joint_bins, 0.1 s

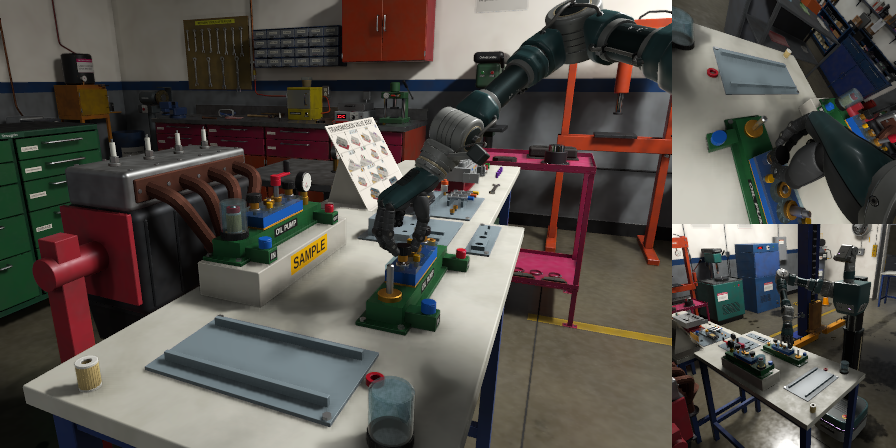R joints 117 51 -141 115 -107 22 -150, 505 -135 109, -1 0 -100, 74 67 -1, 23, tips 15 25 124, 24 63 125, 6 63 125, -10 40 65, -21 39 59. Torso joints 732. Base. Camera 268 651 392, 41 -87 -28, -91 -42 -1

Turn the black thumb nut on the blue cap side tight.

123 132 136 131 113 136 146 19 128 128 128 128 128 128 128 127 128 128 128 128 128 128 128 128 128 128 128
